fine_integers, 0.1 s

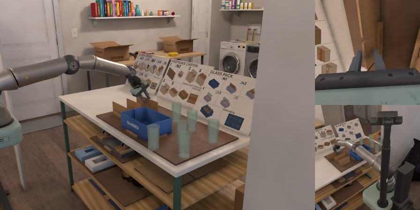R 887 8 80, 53 0 -85, -85 1 -53, 26. Base. Camera -101 -1390 614, 58 75 -32, 79 -61 -1
88740,794,8030,-18997,19090,-5430,2581,0,0,0

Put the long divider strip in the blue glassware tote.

88991,751,7819,-18969,19061,-5468,2581,3,-2,0
